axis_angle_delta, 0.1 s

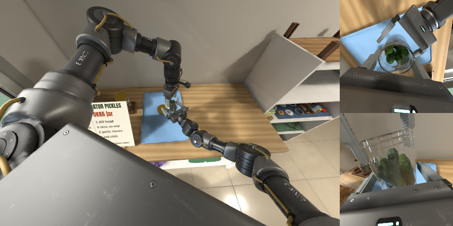R 559 241 143, 53 85 -5, 85 -53 1, 109. L 552 231 207, 0 0 -100, -100 0 0, 81. Base. Head 26 53. Camera 117 34 721, 54 26 -80, 43 -90 0

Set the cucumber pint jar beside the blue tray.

right position: -0.1 -0.1 0.1; rotation: 0.91 0.42 0.00 0.5; gripper: 7.0
left position: -0.1 0.0 -1.4; rotation: 0.02 0.00 -1.00 1.8; gripper: 7.0
base: 0.0 0.0 0.0
